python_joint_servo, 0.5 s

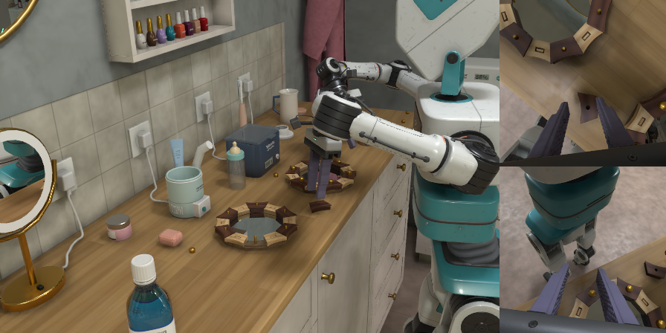R joints 95 70 -81 113 -42 97 -79, 290 -209 133, -42 49 -76, 76 65 0, 47. L joints 114 10 -102 101 -75 83 -61, 403 2 66, 12 7 -99, 53 -85 0, 46. Torso joints 395. Base. Camera 276 1338 715, 21 -90 -39, -98 -21 -5
right.servo_j([1.666, 1.221, -1.417, 1.976, -0.738, 1.689, -1.379])
right.gripper.move(0.047)
left.servo_j([1.986, 0.182, -1.779, 1.763, -1.309, 1.441, -1.058])
left.gripper.move(0.046)
torso.move(0.395)
base.move(0.000, 0.000, 0.000)

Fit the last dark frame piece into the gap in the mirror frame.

right.servo_j([1.708, 1.223, -1.464, 1.975, -0.729, 1.680, -1.390])
left.servo_j([1.971, 0.137, -1.778, 1.753, -1.325, 1.428, -1.075])
